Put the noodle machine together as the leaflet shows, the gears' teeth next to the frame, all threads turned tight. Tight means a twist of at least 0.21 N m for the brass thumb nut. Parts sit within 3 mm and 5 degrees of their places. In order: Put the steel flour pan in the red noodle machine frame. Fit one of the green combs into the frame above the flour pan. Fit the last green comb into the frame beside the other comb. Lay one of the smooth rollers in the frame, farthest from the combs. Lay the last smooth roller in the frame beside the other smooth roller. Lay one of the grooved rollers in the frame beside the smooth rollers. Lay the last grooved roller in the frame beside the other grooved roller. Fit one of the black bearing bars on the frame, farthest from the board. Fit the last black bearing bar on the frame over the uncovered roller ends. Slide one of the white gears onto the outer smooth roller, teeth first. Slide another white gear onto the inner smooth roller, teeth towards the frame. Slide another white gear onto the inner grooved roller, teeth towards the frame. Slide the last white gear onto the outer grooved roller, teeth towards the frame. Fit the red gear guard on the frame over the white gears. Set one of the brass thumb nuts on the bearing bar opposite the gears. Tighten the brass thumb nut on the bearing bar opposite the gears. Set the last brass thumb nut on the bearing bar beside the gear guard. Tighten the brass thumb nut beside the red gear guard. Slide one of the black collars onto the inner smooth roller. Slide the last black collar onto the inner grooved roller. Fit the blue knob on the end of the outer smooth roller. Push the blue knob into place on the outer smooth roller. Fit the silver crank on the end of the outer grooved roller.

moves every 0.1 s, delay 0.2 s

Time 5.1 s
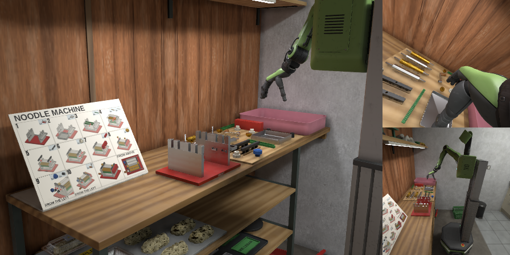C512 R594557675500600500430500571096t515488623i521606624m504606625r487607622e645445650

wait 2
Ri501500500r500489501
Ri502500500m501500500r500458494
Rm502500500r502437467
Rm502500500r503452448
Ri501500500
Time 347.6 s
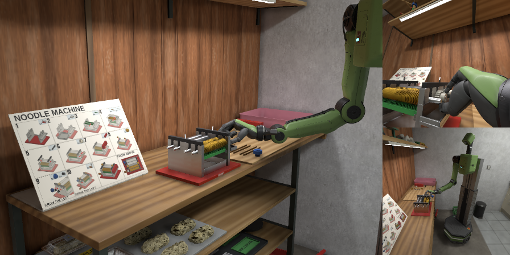C512 R531589606417550474444430544015t515527624i515569626m507544566r490542559e653560606

R520470506t500499500m500500502r500499503
R510460505501499499500t500499500i500501500m500500505r500499505
R495463511504499495500m500500505r500499505
R483475522508500490500m500500505
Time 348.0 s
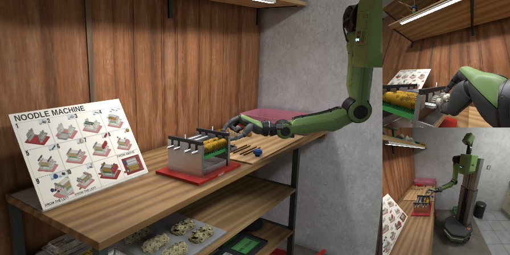C512 R537584608418550473443430543017t515525625i515569626m507544567r490542559e661559609

R472499541514502484500m500500502r500500502
R466520559518505479500m499500502
R467524573518507477500r500500501
R473517580518509478500m500500501
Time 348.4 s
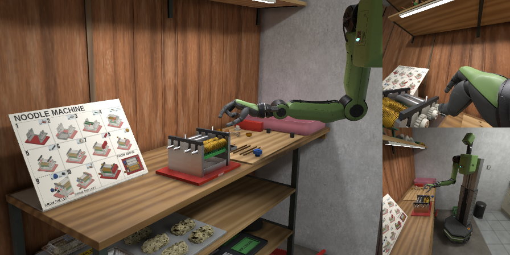C512 R532573618425564480434434536018t515524625i515570626m507543573r490540565e657558619

R481507583516511479500
R487499585515512480500
R495491587513514481500
R501485588512515481500
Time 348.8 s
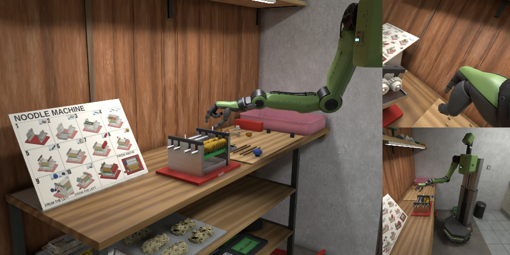C512 R523581646446584504420447529018t515524625i515570626m506543574r490540566e640552635

R508479585510516482500
R514474583508516483500
R522469580507517484500
R529465577505518485500
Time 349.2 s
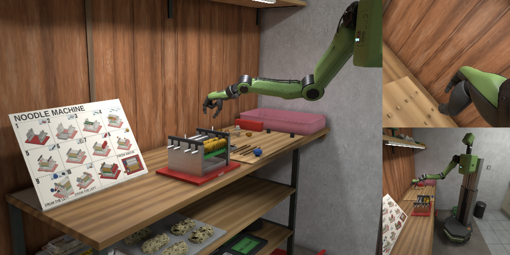C512 R523577687478593530415467540018t515524625i515570626m507543574r490540566e627541649

R535462572503519486500
R540461566501519486500
R543462557500518487500
R543465547499517490500
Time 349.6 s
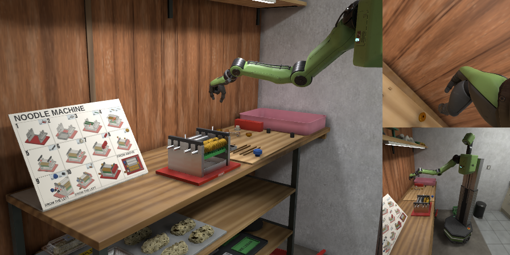C512 R535563719507592538422481560018t515524625i515570626m507543574r490540566e620528661

R540469536498515492500
R536474528497513493500
R529480520497510495500
R523485514498507496500
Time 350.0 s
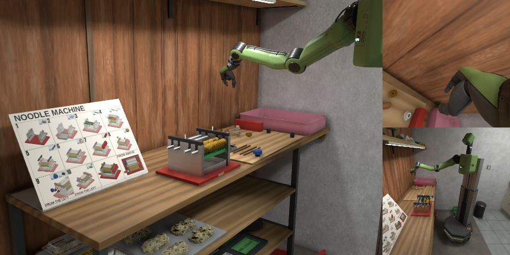C512 R553548740530590532437494578018t515524625i515570626m507543574r490540566e617515669

R513492507499504498500
R505497502
hold
hold
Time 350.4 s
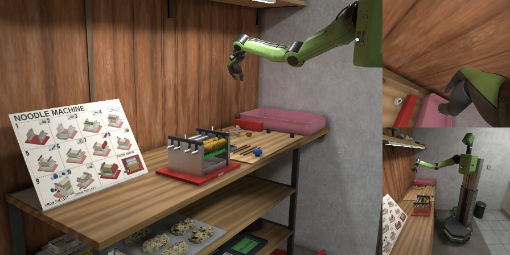C512 R562542746539589525446500584018t515524625i515570626m507543574r490540566e617509672

R500500499
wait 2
R501500499
hold
R500500499500500500500
hold
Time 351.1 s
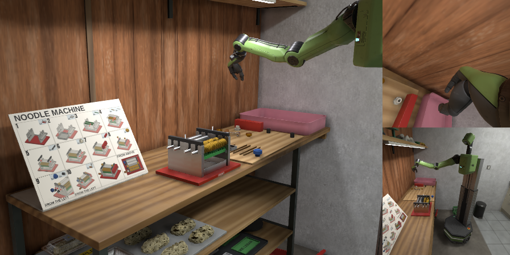C512 R563542746539589525446500584018t515524625i515570626m507543574r490540566e617509672

hold
R500501500
R500506500e500506500
R500513500e500514500
R500520500e500521500
R500524500e500523500
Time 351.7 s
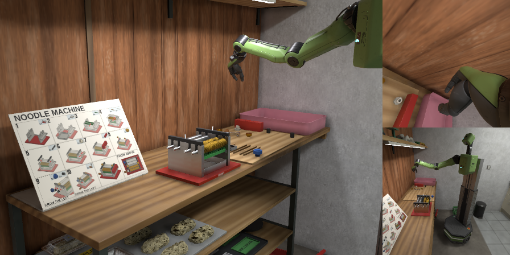C512 R563544746539589525446500584018t515524625i515570626m507543574r490540566e617510672

R500527500e501524499
R500526499e501523499
R500521499e500521500
R500519500e500520500
